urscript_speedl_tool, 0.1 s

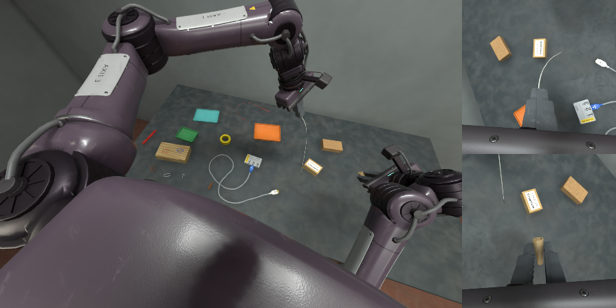R 414 475 201, 9 86 50, 82 -35 45, 12. L 226 399 396, 46 89 -4, -69 32 -64, 0. Base. Camera 1566, 0 86 51, 100 0 0

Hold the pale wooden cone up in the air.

speedl(in_tool([-0.047, 0.039, 0.073, 0.12, -0.09, 0.20]), a=5) # right
rq_move(255) # right
speedl(in_tool([0.091, 0.060, 0.213, -0.09, 0.10, -0.42]), a=5) # left
rq_move(255) # left
set_base([0.000, 0.000, 0.00])
